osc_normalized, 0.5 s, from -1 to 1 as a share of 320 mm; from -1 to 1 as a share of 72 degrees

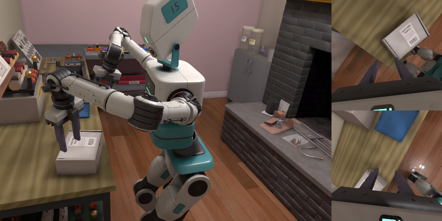R 371 -166 1011, 34 -5 -94, -88 -37 -30, 60. L 475 225 1013, -2 -17 -98, -63 -76 15, 60. Base. Camera 378 1107 1559, -25 -87 -43, -97 24 7

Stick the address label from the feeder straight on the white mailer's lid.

done
